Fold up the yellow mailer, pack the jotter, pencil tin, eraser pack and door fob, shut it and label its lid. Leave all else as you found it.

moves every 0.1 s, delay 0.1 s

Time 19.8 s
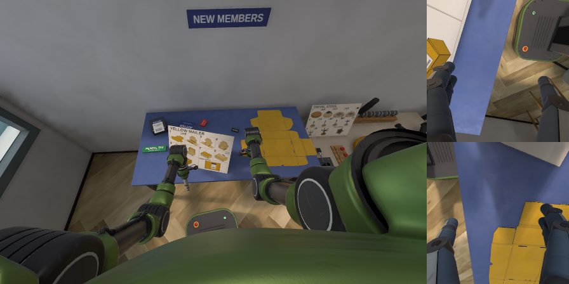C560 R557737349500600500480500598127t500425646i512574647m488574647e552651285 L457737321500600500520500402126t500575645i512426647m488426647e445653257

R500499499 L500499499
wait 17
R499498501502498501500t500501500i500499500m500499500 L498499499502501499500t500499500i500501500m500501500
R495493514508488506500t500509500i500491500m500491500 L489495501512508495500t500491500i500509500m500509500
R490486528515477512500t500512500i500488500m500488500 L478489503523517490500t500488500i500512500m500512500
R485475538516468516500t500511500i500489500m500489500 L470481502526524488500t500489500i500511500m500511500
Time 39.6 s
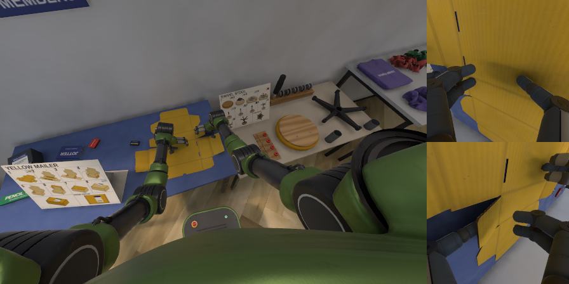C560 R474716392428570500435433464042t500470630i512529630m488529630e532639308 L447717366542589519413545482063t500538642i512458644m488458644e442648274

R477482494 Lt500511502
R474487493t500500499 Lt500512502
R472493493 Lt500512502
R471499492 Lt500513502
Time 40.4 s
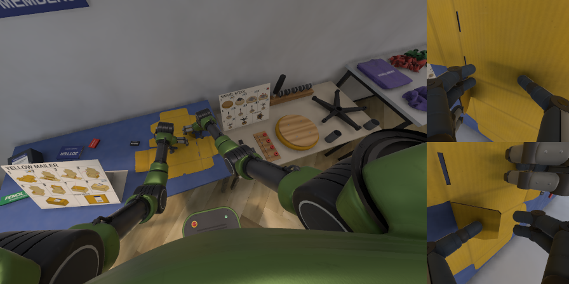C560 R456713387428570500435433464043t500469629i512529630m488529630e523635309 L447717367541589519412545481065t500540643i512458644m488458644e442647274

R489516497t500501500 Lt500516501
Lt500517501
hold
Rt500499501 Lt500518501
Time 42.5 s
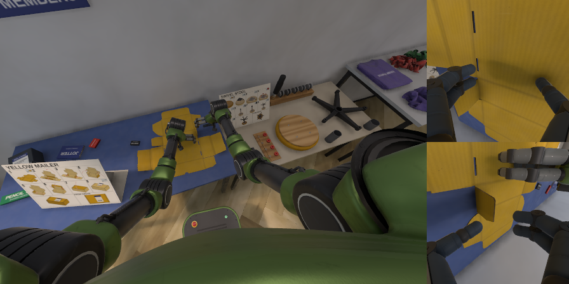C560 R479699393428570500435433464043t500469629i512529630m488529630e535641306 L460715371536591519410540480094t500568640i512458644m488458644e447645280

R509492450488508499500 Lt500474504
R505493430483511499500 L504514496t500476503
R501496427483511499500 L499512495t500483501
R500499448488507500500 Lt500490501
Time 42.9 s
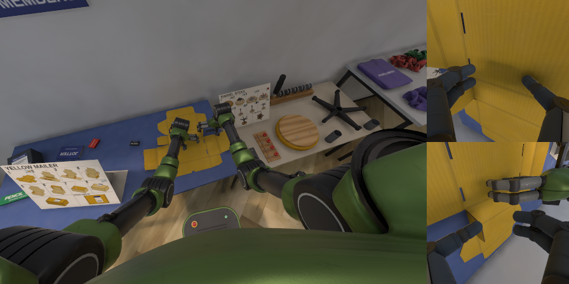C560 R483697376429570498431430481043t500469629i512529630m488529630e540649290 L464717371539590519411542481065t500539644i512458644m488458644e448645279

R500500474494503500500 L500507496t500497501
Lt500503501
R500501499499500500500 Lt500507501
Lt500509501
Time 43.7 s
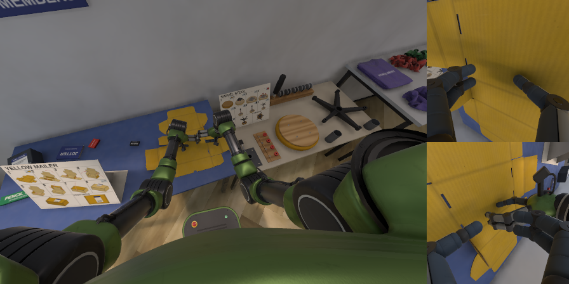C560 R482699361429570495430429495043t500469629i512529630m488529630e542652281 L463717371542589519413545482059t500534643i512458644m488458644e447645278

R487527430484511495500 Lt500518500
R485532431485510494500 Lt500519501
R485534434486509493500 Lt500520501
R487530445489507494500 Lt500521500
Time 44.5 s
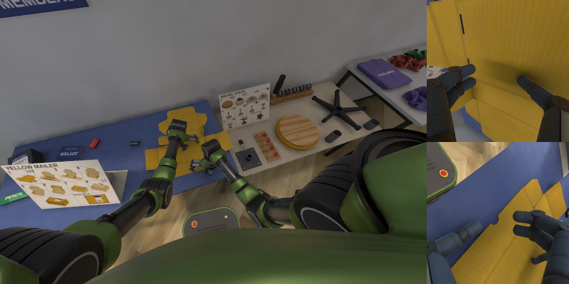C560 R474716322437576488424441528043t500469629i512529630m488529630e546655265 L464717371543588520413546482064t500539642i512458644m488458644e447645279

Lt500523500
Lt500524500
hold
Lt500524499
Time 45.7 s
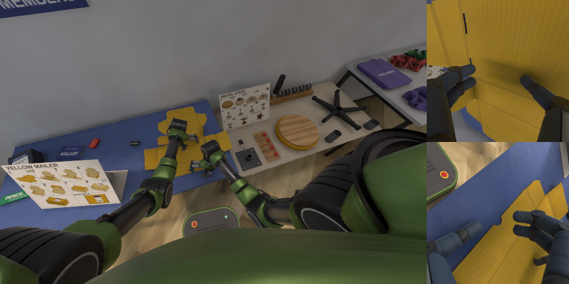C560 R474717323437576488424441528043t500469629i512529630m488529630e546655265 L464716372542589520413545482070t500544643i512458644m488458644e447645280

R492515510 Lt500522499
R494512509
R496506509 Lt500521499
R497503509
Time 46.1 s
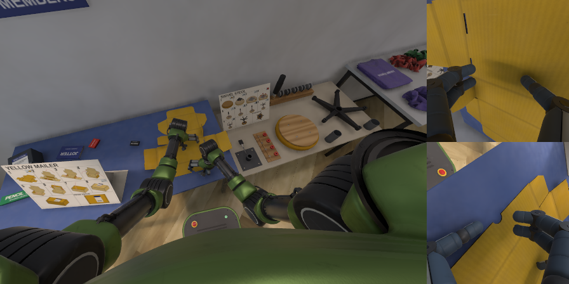C560 R471721326437576487424441527041t500471628i512529630m488529630e543655269 L464716372541589520412545482070t500545643i512458644m488458644e447645280

R497502510
R497501509501500500500t500498502 Lt500520499
R498498505506500502500t500497502 Lt500519499
R499496502513500504500
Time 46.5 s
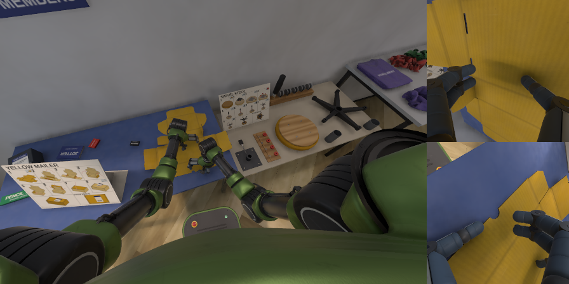C560 R471721329437577487424441527041t500471628i512529630m488529630e542654272 L463716372541589520412545482071t500546643i512458644m488458644e447645280

R499495500519500505500t500498502
R500494499522499506500 Lt500518499
R500494499522499506500
R500494499522500507500 Lt500517500
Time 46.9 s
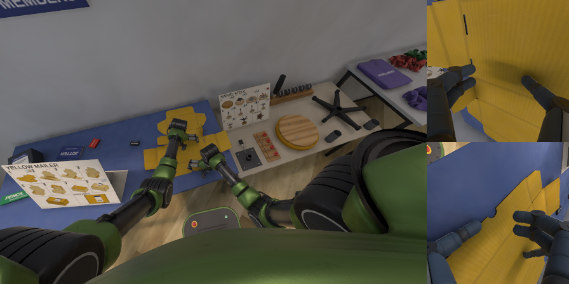C560 R471719328432573506428432511045t500467631i512529630m488529630e549656260 L463716372541589520412545482071t500546643i512458644m488458644e447645280

R500494498523500507500 Lt500516500
R500494498523500507500t500503499 Lt500515500
R500493499522499506500 Lt500514500
R499492500520499506500t500504498 Lt500513500
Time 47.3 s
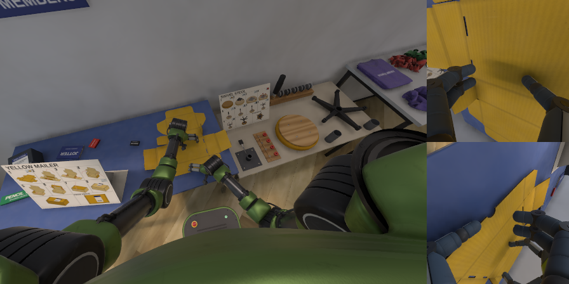C560 R471718327427564524433426492044t500468630i512529630m488529630e558655251 L463716372541589520412544483072t500547643i512458644m488458644e447645280

R498489502514500504500
R497487504t500503499 Lt500512500
R497486505501500500500 Lt500511500
R498486505498499500500t500499500 Lt500511500
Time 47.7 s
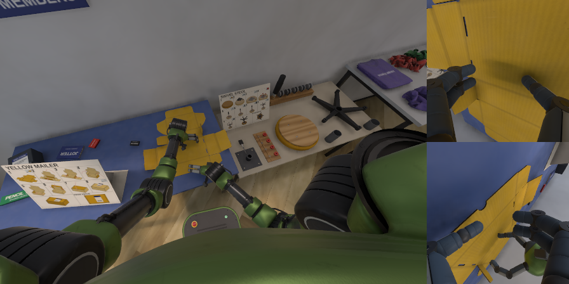C560 R471714328425558532435426483041t500471629i512529630m488529630e562654248 L463716372541589520412544483072t500546643i512458644m488458644e447645280

R497485507497499499500 Lt500511500
R498485510496500499500 Lt500510500
R501485515495503499500
R505486522494505500500 Lt500510501
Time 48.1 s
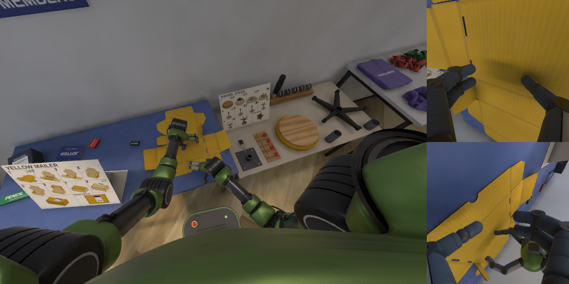C560 R471708331426560529435425487042t500470629i512529630m488529630e559655250 L463716372541589520412544482071t500545643i512458644m488458644e447645280

R507489528 Lt500509501
R507493531498503500500
R506498532
R506502532 Lt500509501
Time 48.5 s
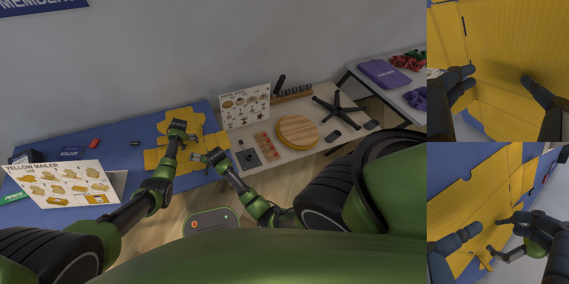C560 R473705342427561530434425493042t500470629i512529630m488529630e554655255 L463716372541589520412544482070t500545643i512458644m488458644e447645279

R507507531
R506510530500500498500
R504514529499501497500 Lt500508501
R503518526499501495500
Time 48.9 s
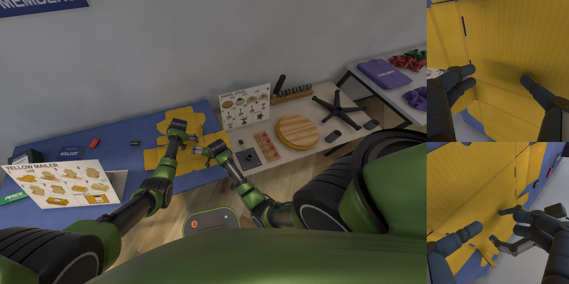C560 R475708352427562529434426493042t500470629i512529630m488529630e550655260 L463716372541589520412544482070t500545643i512458644m488458644e447645279

R502523523499502495500
R501524518
R500518511500501498500
Lt500508501
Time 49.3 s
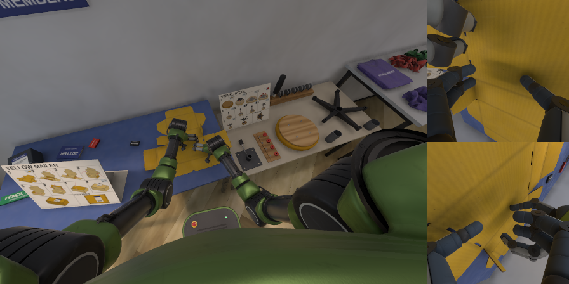C560 R476716360431566530430429495042t500470629i512529630m488529630e545655269 L463716372541589520412544482069t500544643i512458644m488458644e447645279

R500502501
hold
Lt500507501
R501498498
R503486490500499502500
R506474480500499504500
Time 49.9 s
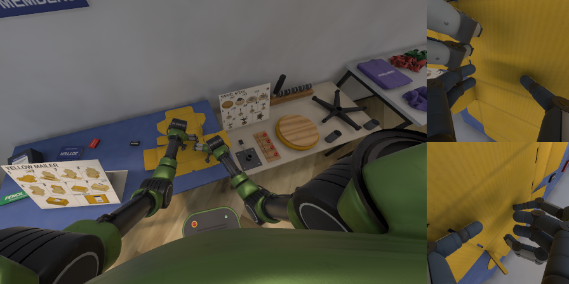C560 R476716360431566530430429495042t500470629i512529630m488529630e546655268 L463716372541589520412544482069t500544643i512458644m488458644e447645279

R512472470497499504500
R518480464493499503500
R526492464491499502500
R533500469491498501500
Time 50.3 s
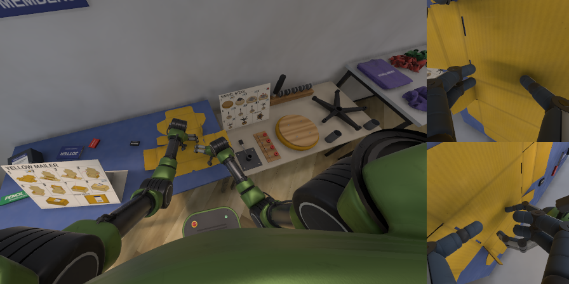C560 R480708351428564527432426496042t500470629i512529630m488529630e550655260 L463716372541589520412544482069t500544643i512458644m488458644e447645279

R539500482493493500500 Lt500507500
R541497495495488499500
R535499504496486498500
R526505507496488497500
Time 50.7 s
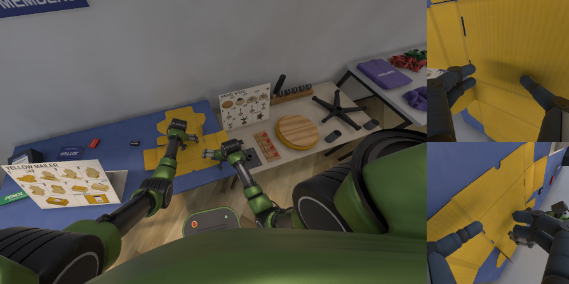C560 R493708343427566516433426498042t500470629i512529630m488529630e553655254 L463716372541589520412544483069t500544643i512458644m488458644e447645280

R514506505497493497500
Lt500506501
R501501500
Lt500506502
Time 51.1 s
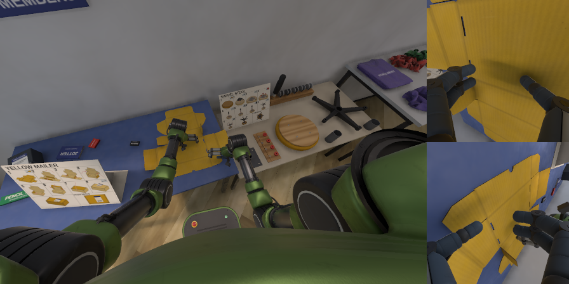C560 R500709345427569505431428494042t500470629i512529630m488529630e551655257 L463716372541589520412544482069t500544643i512458644m488458644e447645279

hold
R496500498499500499500
R478504485491501497500
R457508470483503495500
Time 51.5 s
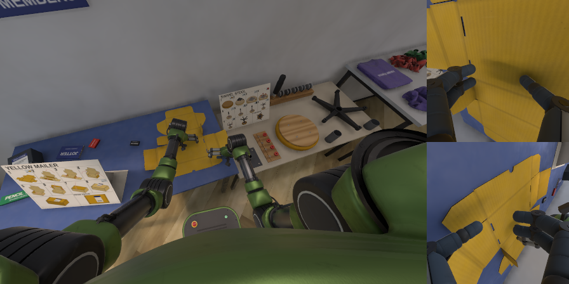C560 R497710343428570504430428496042t500470629i512529630m488529630e551655258 L463716372541589520412544482069t500543643i512458644m488458644e447645279

R443512458477505493500
R441514456477506491500
R450515462481505492500 Lt500507501
R463515472486504494500
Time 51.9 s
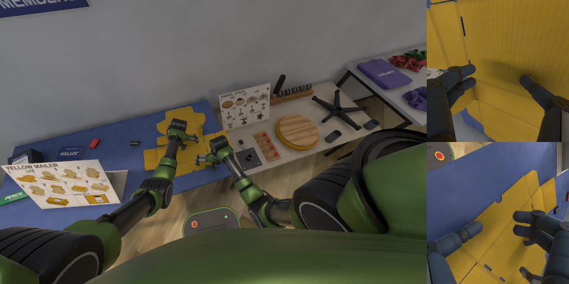C560 R478715329435576489424438519042t500470629i512529630m488529630e547655265 L463716372541589520412544482068t500543643i512458644m488458644e447645279

R479516485
R490516496496501499500
R496513504
R497510508 Lt500508501
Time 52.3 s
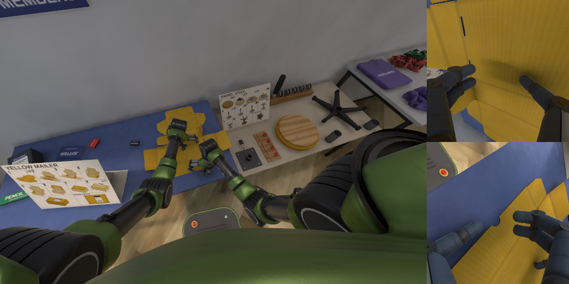C560 R472720325437576485423441525042t500470629i512529630m488529630e544655269 L463716372541589520412544482068t500543643i512458644m488458644e447645279

R497506510
R497503511t500499501
R498502510
R498501509501500500500t500497502
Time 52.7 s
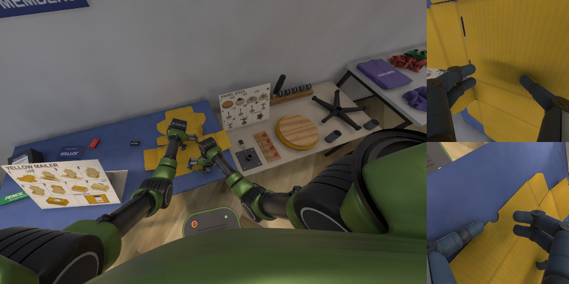C560 R471721329437576485423442525040t500472628i512529630m488529630e542654272 L463716372541589520412544482068t500543643i512458644m488458644e447645279

R499498505507500502500
R499495504514500504500t500496502
R500494502519500506500t500497502
R500494501522500507500
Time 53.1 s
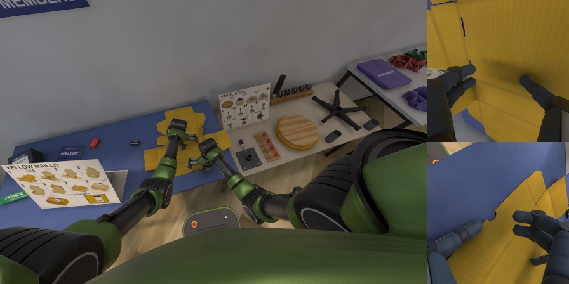C560 R471720329436576492424438520043t500469630i512529630m488529630e543654270 L463716372541589520412544483068t500543643i512458644m488458644e447645280

R501494500523499508500
R500494499523499508500
R500494499523499507500t500502500
R500494499523500507500t500503499
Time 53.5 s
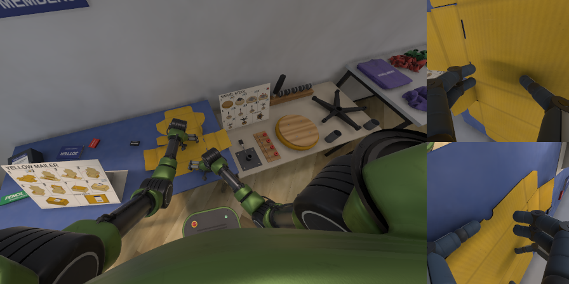C560 R471718329429569514430429500046t500466631i512529630m488529630e553655256 L463716372541589520412544483068t500543643i512458644m488458644e447645280

R500493500522499507500t500505499
R499491500520499507500t500505499 Lt500509501
R498488502514499505500t500505499
R496486505
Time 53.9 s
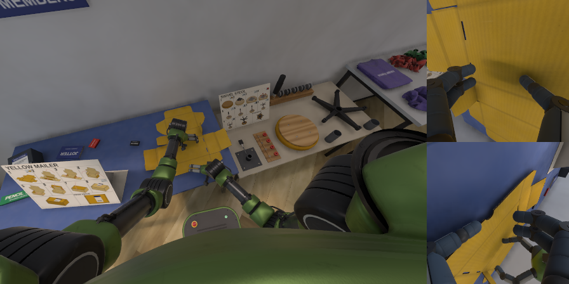C560 R472716328425560528435426484043t500469630i512529630m488529630e561654248 L463716372541589520412544483068t500543643i512458644m488458644e447645280

R496485507
R497486506499499500500t500501500
R498485506497500499500t500499500
R498485509496501499500
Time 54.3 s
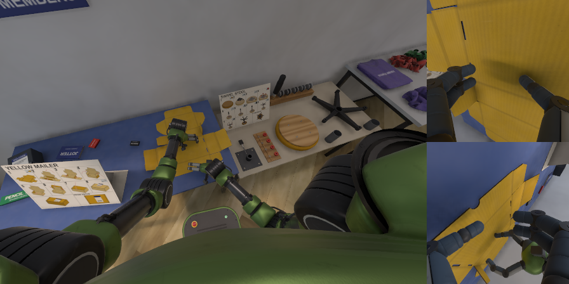C560 R471711330424558528436425482041t500471629i512529630m488529630e561654248 L463716372541589520412544482068t500542644i512458644m488458644e447645279

R501485515495503499500 Lt500510500
R505486521494505500500t500499500
R507488527 Lt500511500
R507492531
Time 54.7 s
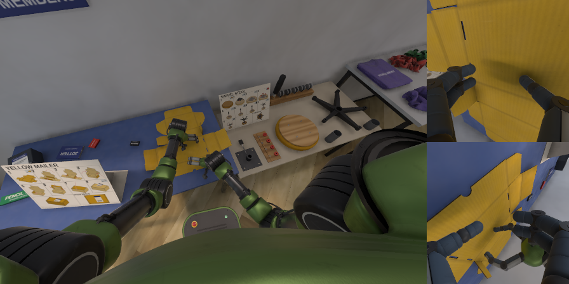C560 R472706337426561528435425490042t500470629i512529630m488529630e556655253 L463717372541589520412544483068t500543643i512458644m488458644e447645279

R506498532
R506502532 Lt500511501
R505506531500501499500
R505510530500501498500
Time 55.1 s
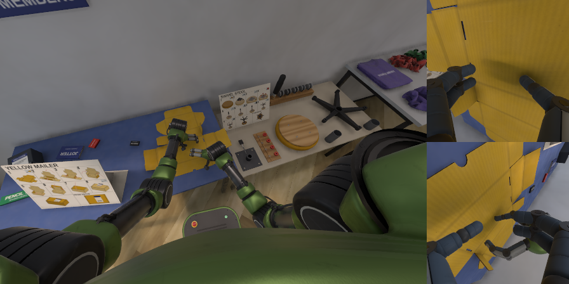C560 R474706347426561528435425491042t500470629i512529630m488529630e552655257 L463716372541589520412544483068t500543643i512458644m488458644e447645279

R503515528500501496500
R502518527500501495500 Lt500511501
R500522523499501495500
R500524518
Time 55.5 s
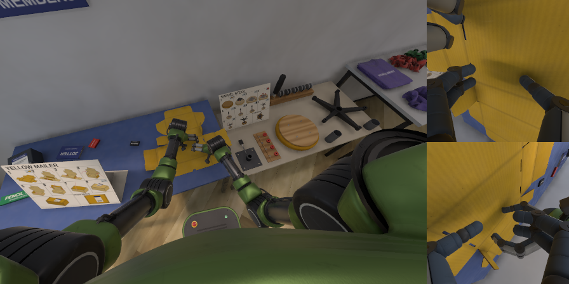C560 R475711357429564528432427492042t500470629i512529630m488529630e547655265 L463716372541589520412544483068t500543643i512458644m488458644e447645279

R500518511500501498500
Lt500512501
hold
hold
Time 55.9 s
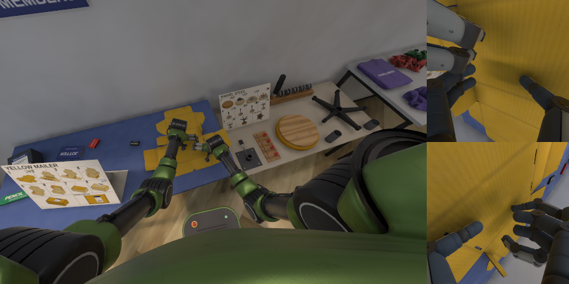C560 R475717361430566529430429493042t500470629i512529630m488529630e544654270 L463716372541589520412545483069t500543643i512458644m488458644e447645279

hold
R500498498
R502486490500500502500
R506474481499499503500
R513472470496499504500
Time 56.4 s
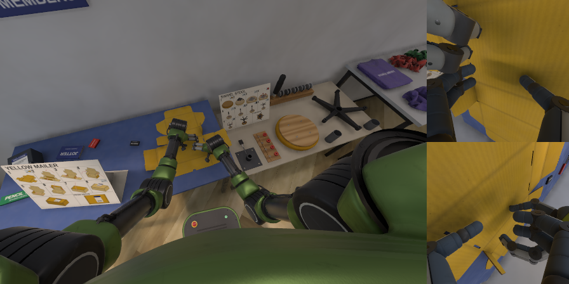C560 R476713358429565528431428493042t500470629i512529630m488529630e546655267 L463716372541589520412544482068t500543643i512458644m488458644e447645279

R519480465493499503500
R527492464491499502500
R534500469491498500500 Lt500512501
R540500482493493499500
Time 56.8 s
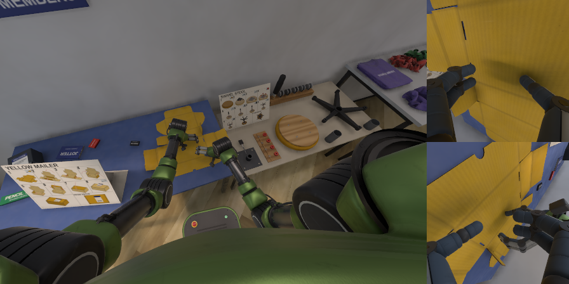C560 R485708346427565521433426499042t500470629i512529630m488529630e552655257 L463716372541589520412545483068t500543643i512458644m488458644e447645279

R541497496496488499500
R535500505496486498500
R525505508496488497500
R513506506
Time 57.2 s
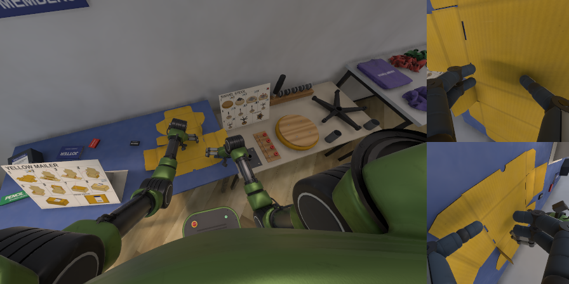C560 R497708346427568507432427493042t500470629i512529630m488529630e551656258 L463716372541589520412544483069t500543643i512458644m488458644e447645279

R505503503
R501501500500499499500
hold
hold
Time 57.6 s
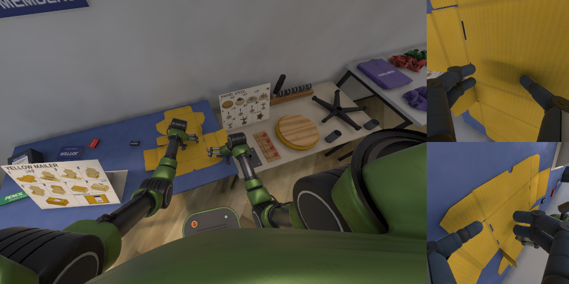C560 R499709346427569504431428492042t500470629i512529630m488529630e551655260 L463716372541589520412544482069t500543644i512458644m488458644e447645279

R479504485491502497500
R458508469482504494500
R444512457477505491500 Lt500512500
R444515455477505490500
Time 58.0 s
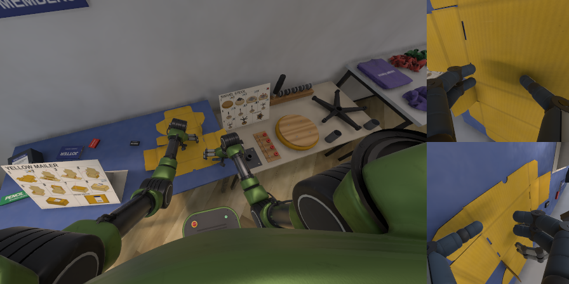C560 R490711340430572497428430503042t500470629i512529630m488529630e550655262 L463716372541589520412544483069t500543644i512458644m488458644e447645279

R453515462481505492500
R465515471486504494500
R480515484492502497500 Lt500513500
R490515496
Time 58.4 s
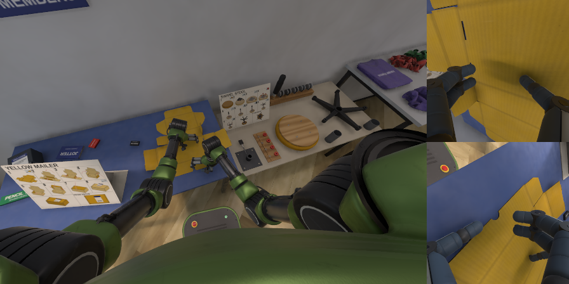C560 R474717326437576484422441522042t500470629i512529630m488529630e544655268 L463716372541589520412544482068t500543643i512458644m488458644e447645279

R496514505
R497511509
R496506511
R496503511
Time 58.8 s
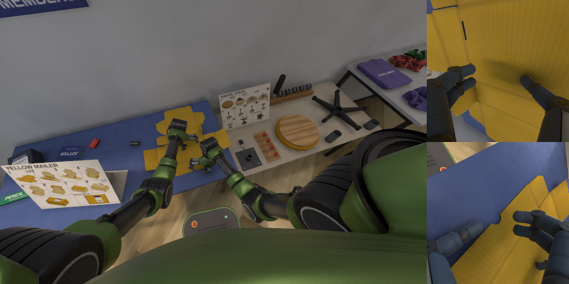C560 R473721328437576483422441523041t500471628i512529630m488529630e542654271 L463716372541589520412545483069t500544643i512458644m488458644e447645279

R496501510
R497501509501500500500t500497502
R498498506507501502500
R499496505514500504500t500497502
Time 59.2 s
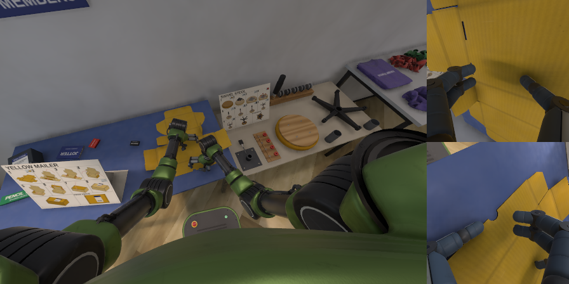C560 R472721331438577483422442523041t500471628i512529630m488529630e540654274 L463716372541589520412545483069t500544643i512458644m488458644e447645280

R499495502519500507500t500497502
R500494501521499508500 Lt500511501
R500494500522499508500t500499501
R500494500523499508500
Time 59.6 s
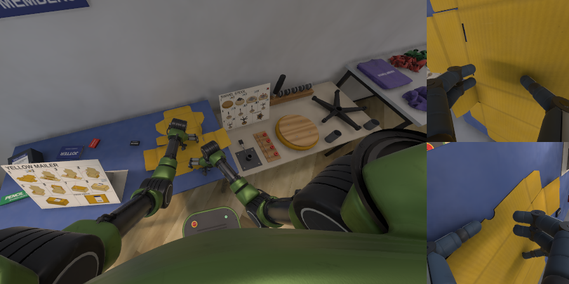C560 R472719331432573502427432508045t500467631i512529630m488529630e548655263 L463716372541589520412545483069t500544643i512458644m488458644e447645280

R500494499523500508500t500502500
R500493500523500508500
R499492500522500508500t500504499
R499491501520499507500t500505499
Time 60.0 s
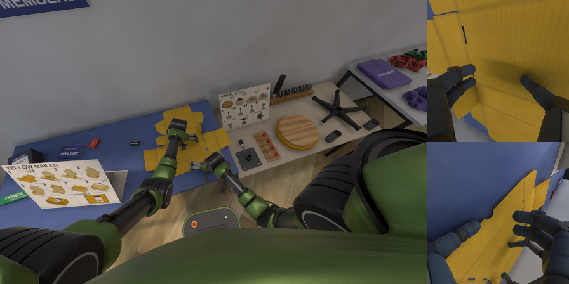C560 R472718330426564520433426489045t500467631i512529630m488529630e557655252 L463716372541589520412544483070t500545643i512458644m488458644e447645280

R498489502514499505500t500505499 Lt500510500
R496486505
R495485507t500504499 Lt500509500
R496486506499500500500t500501499 Lt500509501
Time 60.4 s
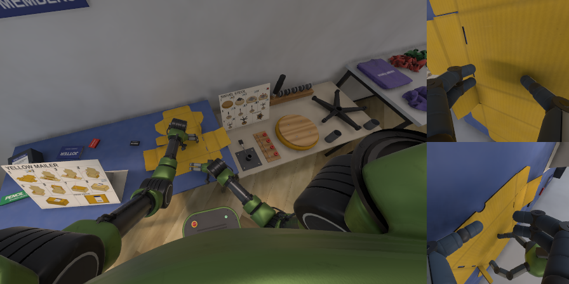C560 R472713331423558527436425480041t500471630i512529630m488529630e560655249 L463716372541589520412544483069t500544643i512458644m488458644e447645279

R498485506497500499500t500499500 Lt500509501
R498484509496500499500
R502484515495502499500
R505486520495505500500t500499500
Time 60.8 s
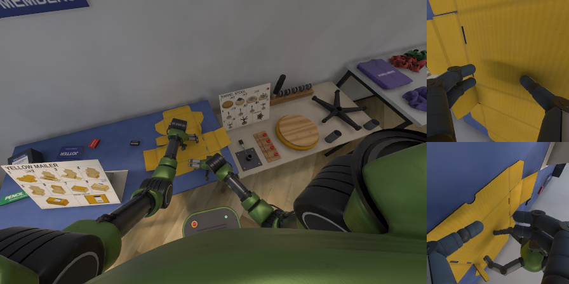C560 R471708334424560525435425484042t500471629i512529630m488529630e557655251 L463716372541589520412544483069t500543643i512458644m488458644e447645279

R506489526496505500500
R506493530
R505498532
R505502532
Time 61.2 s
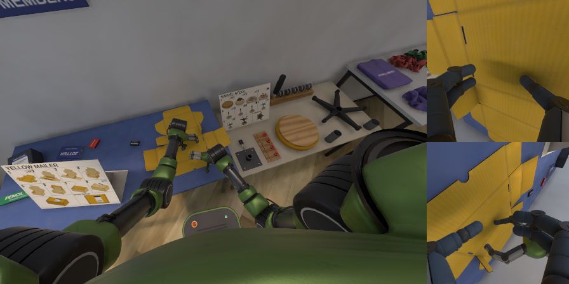C560 R474705344425561526435425489042t500470629i512529630m488529630e552655257 L463716372541589520412544483069t500544643i512458644m488458644e447645279

R504507531500500499500
R504510531500500498500
R503514529500501496500
R502518526500502495500
